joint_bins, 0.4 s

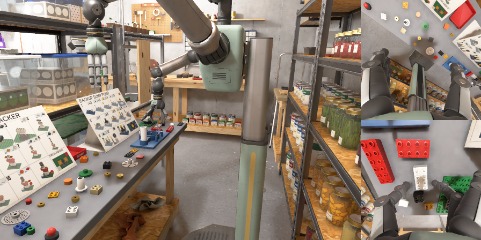R joints 80 54 -105 97 -68 -9 129, 492 -330 48, 0 0 -100, 100 6 0, 46, tips 0 -32 145, 23 102 129, 0 31 147, -23 102 129. L joints 154 53 -142 108 -84 33 -107, 464 387 398, 0 -1 -100, 54 -84 0, 126, tips 0 76 145, 23 -74 147, 0 -74 147, -23 -74 147. Torso joints 818. Base. Camera -94 1280 502, 25 -93 -25, -96 -26 1

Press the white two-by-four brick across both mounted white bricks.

121 124 127 121 135 125 124 72 128 132 128 128 128 128 128 124 128 128 128 128 128 128 128 128 128 128 128 255 128 128 128 128 128 128 128 128 128 128 128 128 128 128 128 128
